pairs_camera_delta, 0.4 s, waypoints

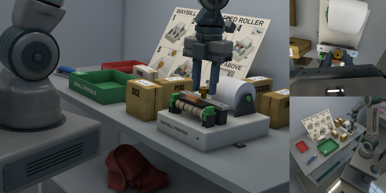R 146 -21 1090, -5 96 28, 79 21 -58, 35. Base. Camera 399, 5 -96 -28

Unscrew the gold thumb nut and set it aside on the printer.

position x=+0 y=+0 z=+0 rotation rx=+0.1 ry=-2.1 rz=-0.6 grip=-35 | base forward=+0 left=+0 turn_left=+0.0
